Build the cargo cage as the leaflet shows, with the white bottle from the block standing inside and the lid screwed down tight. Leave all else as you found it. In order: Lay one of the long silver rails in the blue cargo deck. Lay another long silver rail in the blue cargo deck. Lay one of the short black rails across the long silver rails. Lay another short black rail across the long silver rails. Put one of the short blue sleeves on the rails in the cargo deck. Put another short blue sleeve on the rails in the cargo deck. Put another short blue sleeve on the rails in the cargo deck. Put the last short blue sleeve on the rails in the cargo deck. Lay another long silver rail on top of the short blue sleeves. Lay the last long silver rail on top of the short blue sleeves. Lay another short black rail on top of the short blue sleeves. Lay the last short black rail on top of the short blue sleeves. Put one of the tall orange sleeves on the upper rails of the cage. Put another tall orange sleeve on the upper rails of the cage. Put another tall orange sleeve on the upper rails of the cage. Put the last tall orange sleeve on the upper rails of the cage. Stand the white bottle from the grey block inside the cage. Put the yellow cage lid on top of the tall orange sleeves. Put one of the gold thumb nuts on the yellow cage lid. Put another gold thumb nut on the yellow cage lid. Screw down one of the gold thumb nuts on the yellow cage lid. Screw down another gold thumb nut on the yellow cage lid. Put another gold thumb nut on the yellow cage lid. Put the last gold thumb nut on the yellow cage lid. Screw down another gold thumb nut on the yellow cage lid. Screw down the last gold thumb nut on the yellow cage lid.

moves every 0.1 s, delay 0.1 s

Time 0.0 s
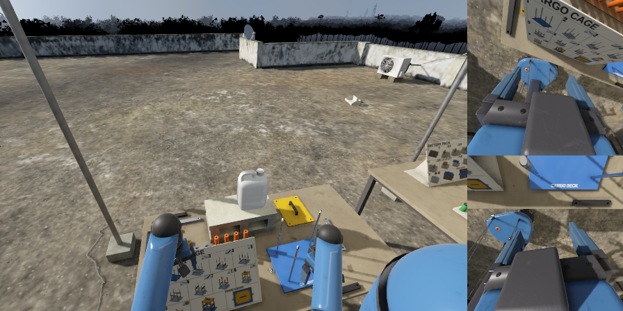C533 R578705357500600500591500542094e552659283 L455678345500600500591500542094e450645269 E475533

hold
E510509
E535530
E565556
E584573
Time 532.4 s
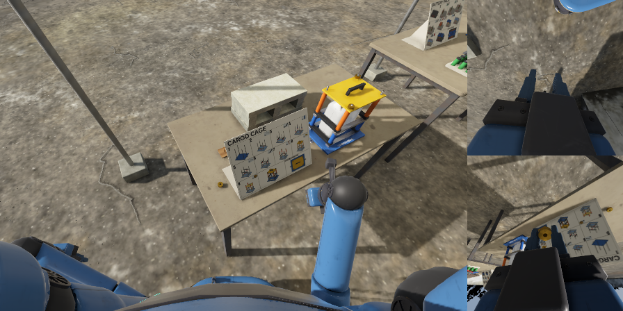C555 R567661322506593535400508496026e554654238 L380689275497600501505501400036e451654243 E500554

B497474506
B497476506
B498479505
B498481504
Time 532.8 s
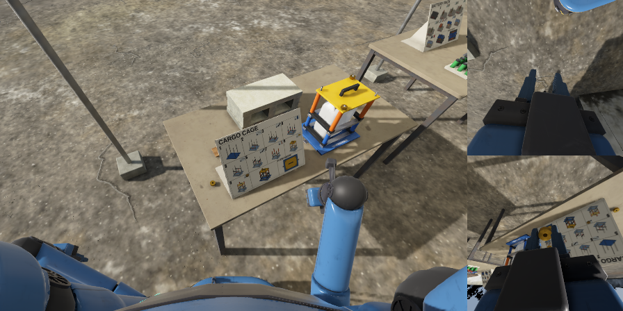C555 R567661322506593535400508496026e555654238 L380689275497600501505501400036e452654243 E500554

B498483504
B498486504
B499488503
B499490502
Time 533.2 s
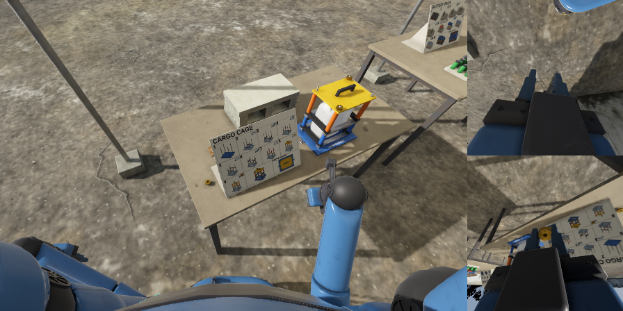C555 R567661322506593535400508496026e554654238 L380689275497600501505501400036e451654243 E500554

B499493502
B499496501
B500498500
B502498500
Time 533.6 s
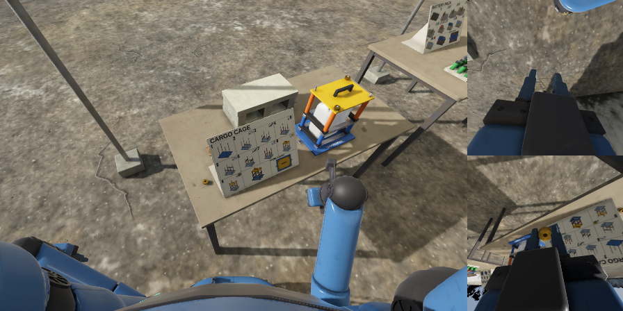C555 R567661322506593535400508496026e554654238 L380689275497600501505501400036e451654243 E500554

B505495500
B510491500
B516486500
B521482500
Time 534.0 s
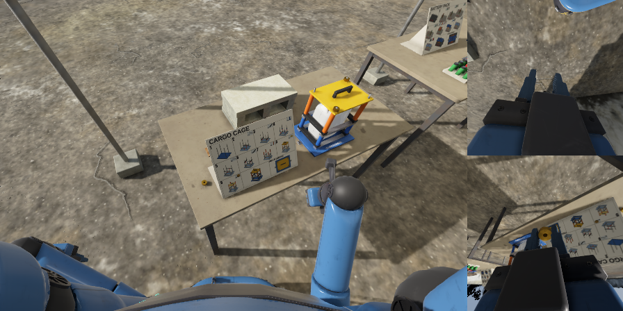C555 R567661323506593536400508496026e555654239 L380689276498600501505501400036e452654244 E500554

B525478500
B529475500
B533472501
B536469501
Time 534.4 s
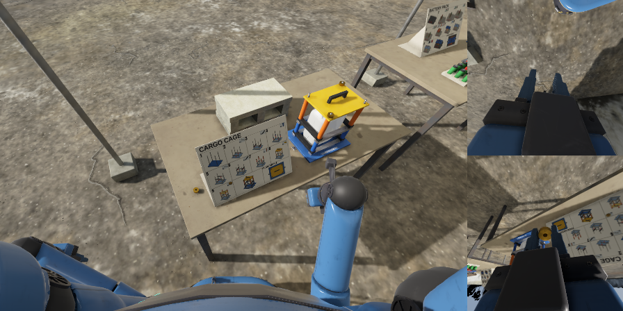C555 R567661323506593536400508496026e554654238 L380689275497600501505501400036e451654243 E500554

B539466500
B541464500
B542463500
B543463500
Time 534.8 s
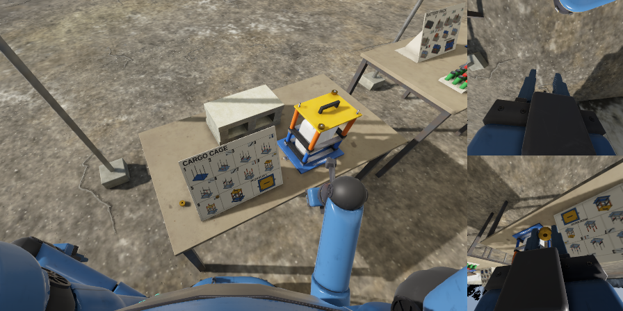C555 R567661323506593536400508496026e554654238 L380689275497600501505501400036e451654244 E500554

B543462500
B542463501
B542464501
B540465500
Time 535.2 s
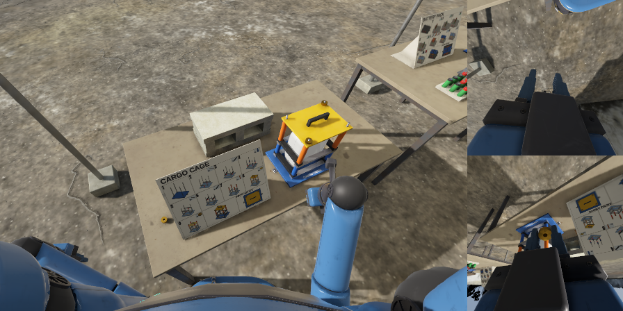C555 R567661322506593535400508496026e554654238 L380689275497600501505501400036e451654243 E500554

B537467500
B535470500
B532473500
B527476500
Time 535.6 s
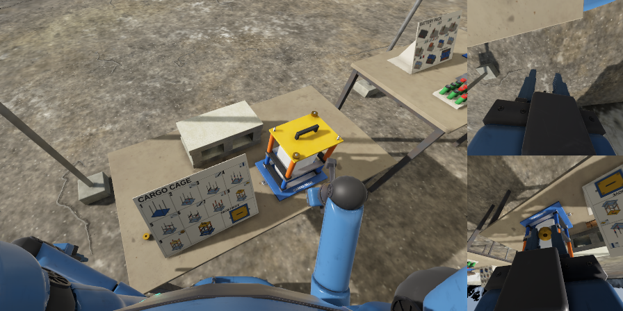C555 R567661322506593535400507496026e554654238 L379689275497600501505501400036e450654243 E500554

B522480500
B518484500
B514488500
B509492500
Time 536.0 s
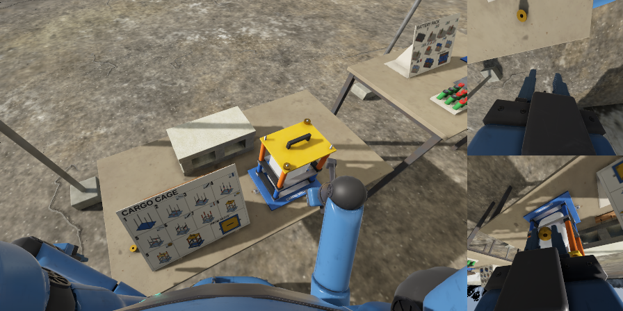C555 R567661322506593535400507496026e554654238 L380689275497600501505501400036e450654243 E500554

hold
hold
hold
hold
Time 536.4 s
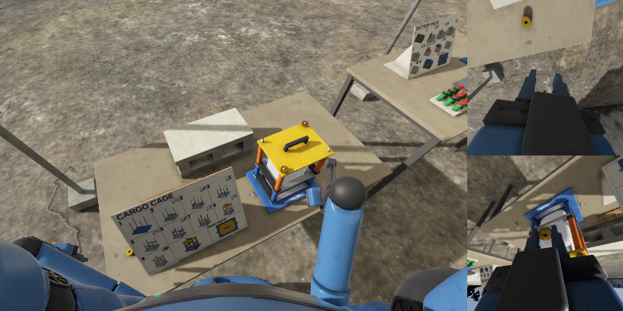C555 R567661322506593535400508496026e554654238 L380689275497600501505501400036e451654243 E500554

hold
hold
L503504506500503500500
L505510512500507500500
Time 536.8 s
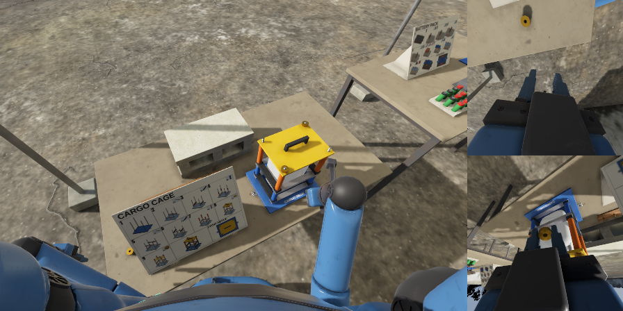C555 R567661322506593535400508496026e554654238 L380689275497600501505501400036e451654243 E500554

L507514516500509499500
L509516518500511499500
L511519521500513500500
L514521523500514499500
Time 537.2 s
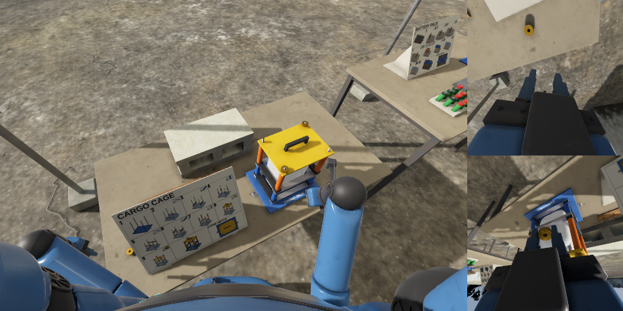C555 R567661322506593536400508496026e554654238 L383695282498600501492501400036e451654243 E500554

L515520521500513499500
L515518518500512500500
L514515515500510500500
L511513512500508499500
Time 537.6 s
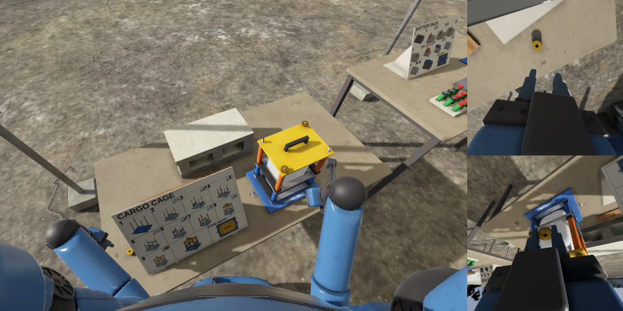C555 R567661322506593535400508496026e554654238 L389704291499600500472500404036e452654241 E500554

L509510509500507499500
L507508507500505500500
L505505504500503500500
L503502502
